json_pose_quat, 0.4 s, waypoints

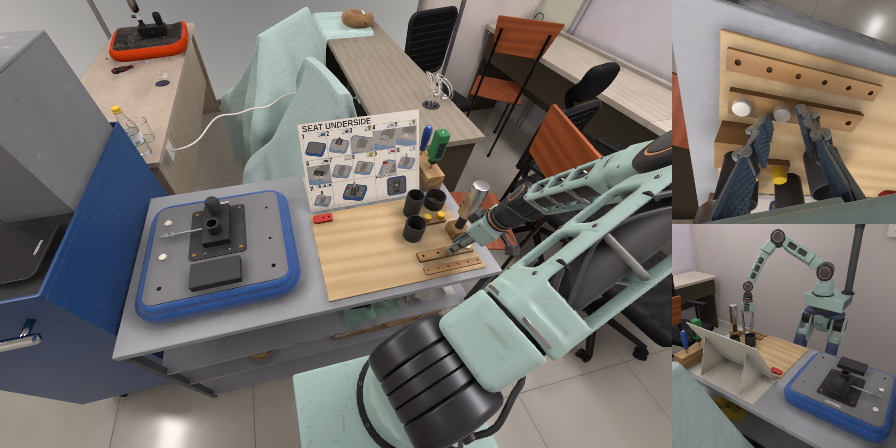R 390 -359 46, 27 16 -95, -50 87 0, 33. Base. Camera -6 118 774, 61 -14 -78, -23 -97 0
{"arm": {"position": [0.390, -0.359, 0.046], "rotation": [0.151, -0.254, 0.954, 0.041], "gripper": 0.033}, "base": [0.000, 0.000, 0.000]}

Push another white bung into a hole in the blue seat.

{"arm": {"gripper": 0.012}}
